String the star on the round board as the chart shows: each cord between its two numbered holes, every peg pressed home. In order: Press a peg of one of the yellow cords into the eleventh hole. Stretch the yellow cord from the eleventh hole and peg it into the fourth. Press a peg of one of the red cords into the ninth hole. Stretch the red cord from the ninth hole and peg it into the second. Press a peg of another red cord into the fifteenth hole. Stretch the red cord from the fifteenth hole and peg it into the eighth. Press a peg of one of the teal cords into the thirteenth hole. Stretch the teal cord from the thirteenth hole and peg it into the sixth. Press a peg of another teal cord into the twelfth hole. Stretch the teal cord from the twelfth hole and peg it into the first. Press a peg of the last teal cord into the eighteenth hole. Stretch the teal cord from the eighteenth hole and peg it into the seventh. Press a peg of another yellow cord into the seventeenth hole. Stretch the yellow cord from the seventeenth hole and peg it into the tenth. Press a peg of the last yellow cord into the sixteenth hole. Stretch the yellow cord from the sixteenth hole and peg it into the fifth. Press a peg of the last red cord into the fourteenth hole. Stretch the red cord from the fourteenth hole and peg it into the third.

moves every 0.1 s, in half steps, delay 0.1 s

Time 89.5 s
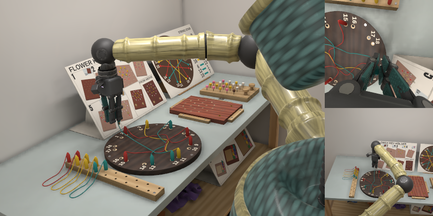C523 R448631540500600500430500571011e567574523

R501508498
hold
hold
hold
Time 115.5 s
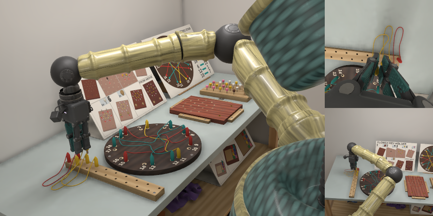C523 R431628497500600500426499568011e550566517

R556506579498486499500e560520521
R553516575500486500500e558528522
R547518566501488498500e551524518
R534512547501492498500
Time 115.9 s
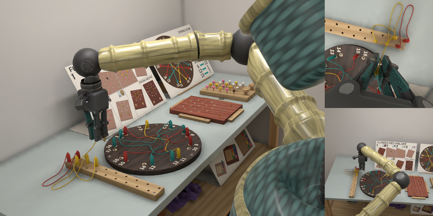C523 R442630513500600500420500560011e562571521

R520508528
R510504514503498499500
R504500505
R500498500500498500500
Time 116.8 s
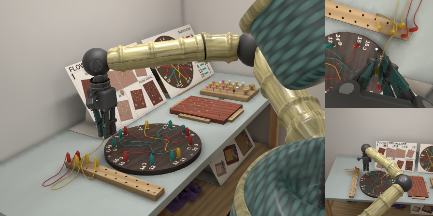C523 R445632517500600500418500558011e565572522

R500532500
R500540500
R500538500e501518506
R501530498e501518506
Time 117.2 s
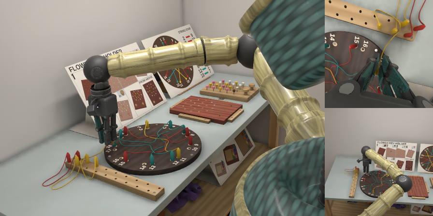C523 R445638517500600500418500558011e565573522

R501522498e502512504
R500518500
R498520499
R498520499
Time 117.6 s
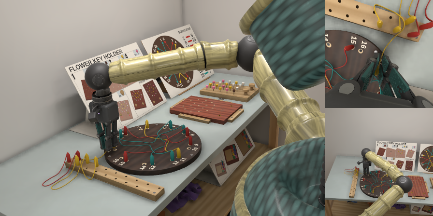C523 R445643517500600500418500558011e565576523

R500522500
R500520500
R500522500
hold
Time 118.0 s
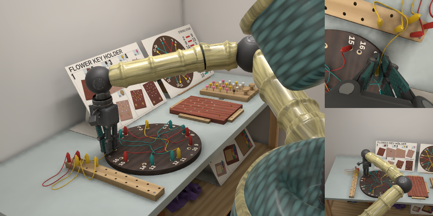C523 R445646517500600501418500558011e564577523

hold
R500506500
R500500500
hold
hold
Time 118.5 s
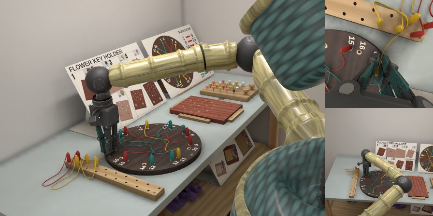C523 R445646517500600500418500558011e565577523

R500500500500500500512
hold
hold
R499498497
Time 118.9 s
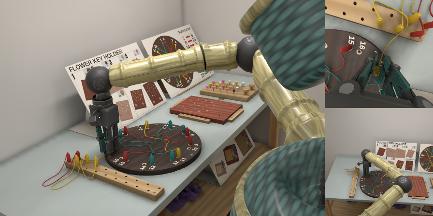C523 R445646518500600500418500558023e565577523

R499486497
R498464499e504492498
R495446489500502500500e499484494
R487436472500504500500e490474491
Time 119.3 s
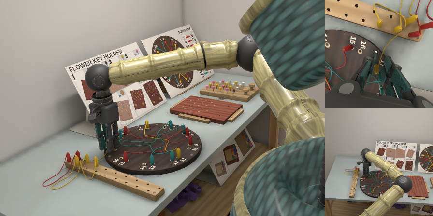C523 R445642517500600500418500558023e565576523

R477448448500506500500e477472487
R467478424500508500500e463478487
R462504417500508500500e456484487
R464512420500506500500e457488488
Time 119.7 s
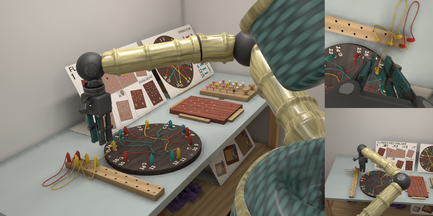C523 R441633507500600500421500561023e560571521

R475512437500506500500e463492490
R482508459e476496493
R488504478
R495502489
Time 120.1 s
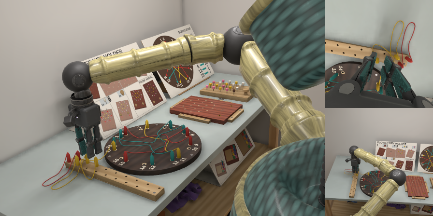C523 R435635493500600500424500565023e552568518

R499500494
hold
hold
R500500500
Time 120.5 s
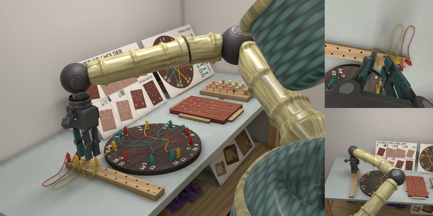C523 R434635492500600500424500564023e551568518

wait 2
R500520500
R500540500500502500500
R500544500
R500532500e497516505
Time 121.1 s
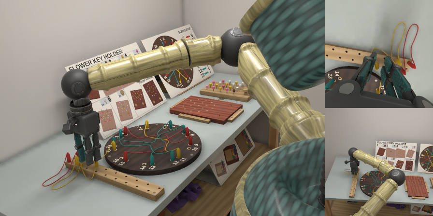C523 R434642492500600500424500565023e551570518

R501518498e499512504
R500512500e498510503
Re499504502
hold
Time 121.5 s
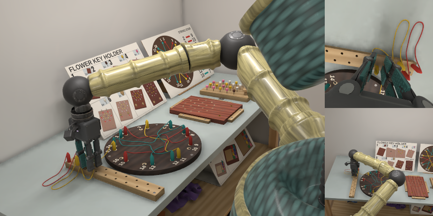C523 R434645492500600500424500565023e550572519

R501498498500500500477
hold
hold
hold
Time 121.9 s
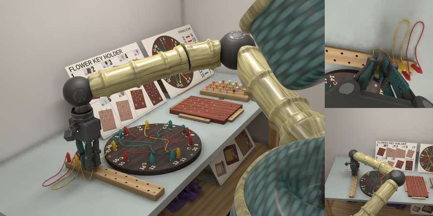C523 R434645492500600500424500565011e551572519

hold
hold
R498482499
R498462499
R499436497
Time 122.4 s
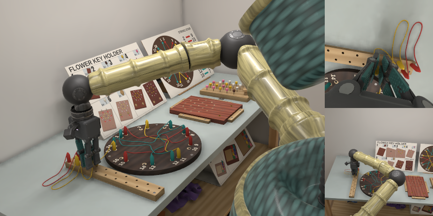C523 R434641492500600500424500565011e551570519

R501420498e507472490
R503404499e508468488
R508398503501502498500e511464488
R518394505e521462487
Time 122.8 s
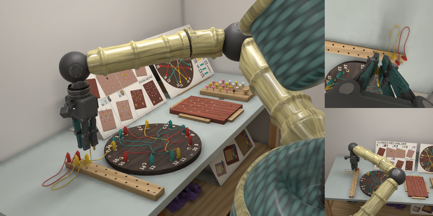C523 R435624492500600500424500565011e552565517

R533400508500502500500e533466491
R553412514e552476499
R573426520498502499500e567484504
R587446525499504497500e579496508
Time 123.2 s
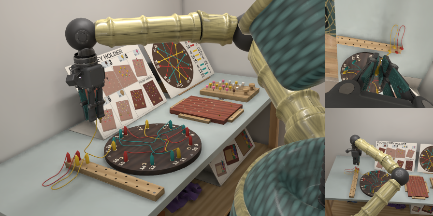C523 R444604495499600500425499566011e560558515

R593462527e585506509
R599476528e593518512
R604488529498502499500e599526511
R604498529e598532508
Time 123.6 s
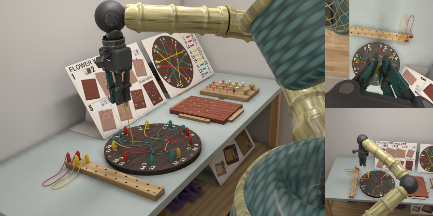C523 R465596501499600500426499568011e579559517

R604506529499502497500e594540508
R602518528e592548507
R599532528501504498500e592554504
R587552528e585560502
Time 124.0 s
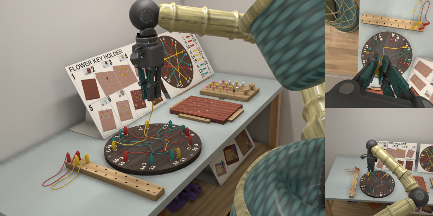C523 R490599508499600500428499569011e606571519

R574570526499502497500e574564502
R563586521499502497500e565566500
R553590514e559566499
R542588506500502500500
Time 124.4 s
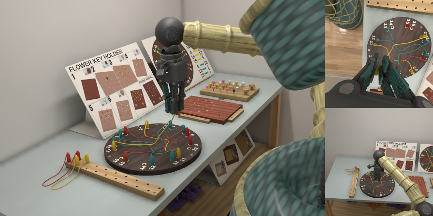C523 R503614513500600500429500570011e618582520

R526582501
R513562499500502500500
R504538501
R501520498
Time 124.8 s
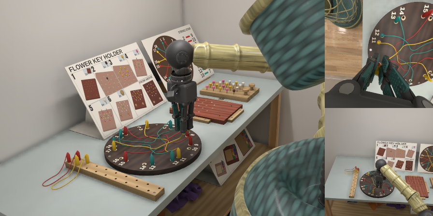C523 R508631514500600500430500571011e627592519

hold
R498500499
hold
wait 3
R501516496501500498500
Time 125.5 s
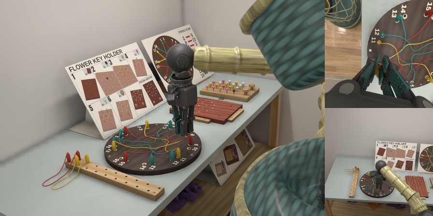C523 R508632514500600500430500571011e627593519

R499532494
R499538497
R499536497
R501530498
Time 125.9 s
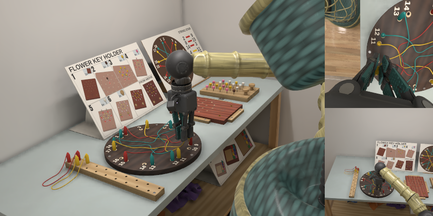C523 R508638513501600500430500571011e627594519

R499522497
R498520499
R500520500
R500520500
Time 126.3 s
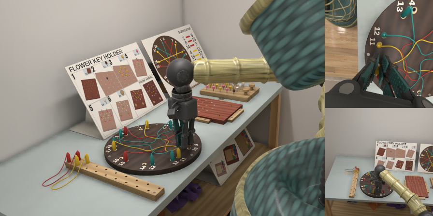C523 R508643513500600500430500571011e627595519

R500522500
R500520500
R500518500
R500512500
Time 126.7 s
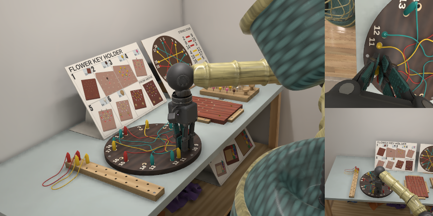C523 R508646513501600501430500571011e627596519

hold
R500506500
R500500500
R500498500
hold
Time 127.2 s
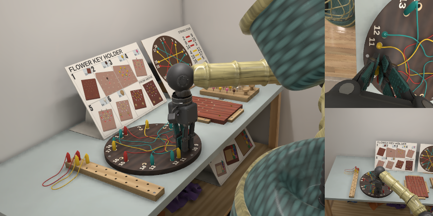C523 R508646513501600500430500571011e627596519

hold
R500498500500500500512
hold
hold
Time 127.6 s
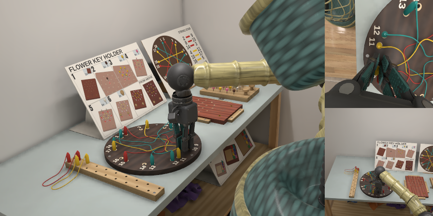C523 R508646513500600500430500571017e628596519

hold
R498486499
R498462499
R486442495
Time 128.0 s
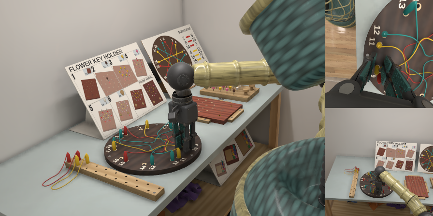C523 R508644513500600500430500571023e627595519

R464432493e460466509
R435444485
R410472483
R395494480
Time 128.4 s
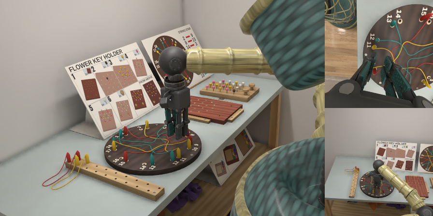C523 R500632512500600500430500571023e619588521

R392504478
R392506478
R394506479e394468503
R394506479e393476500
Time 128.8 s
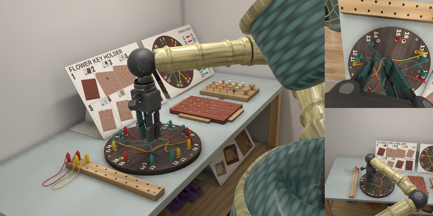C523 R475632507501600500430501571023e590575523

R391508479e394478496
R394508479e395480492
R394508479e397484488
R394506479e396486483
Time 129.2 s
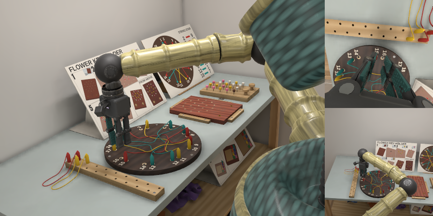C523 R451633502501600500430501571023e566570521

R392506478e396490478
R395506480e402496477
R406506482e409500477
R425506486
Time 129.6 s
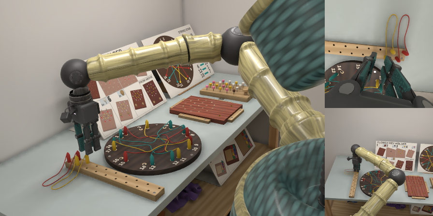C523 R428635498501600500430501571023e544569516

R449504490
R472502495
R487500498
hold
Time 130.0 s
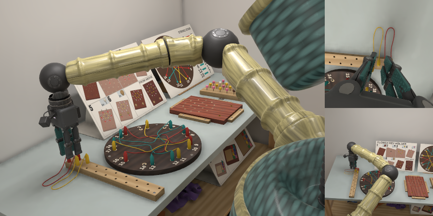C523 R418635496501600500430501571023e536568513

hold
R500500500
hold
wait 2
R500520500
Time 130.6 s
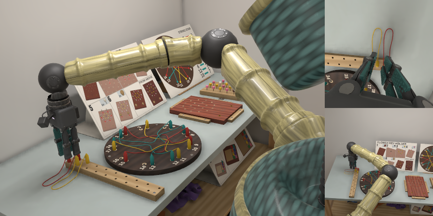C523 R418636496501600500430500571023e536568513

R499540502
R499544502e497524508
R500532500
R501520498
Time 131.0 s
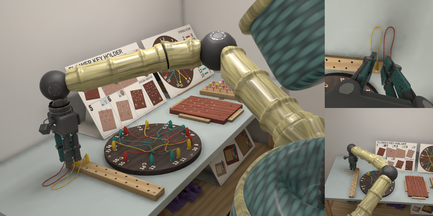C523 R418642496501600500430501571023e536571514

R501510498
hold
R500502500
R500500500502500501477
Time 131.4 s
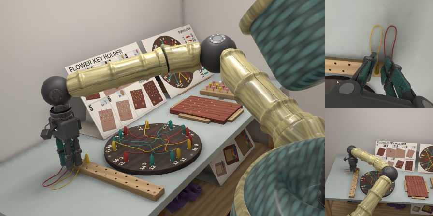C523 R418645496500600500430500571023e536573515

hold
hold
hold
hold
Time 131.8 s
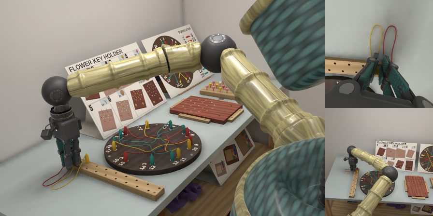C523 R418645496500600501430500571011e536572515

hold
R498484499
R498464499
R501442498
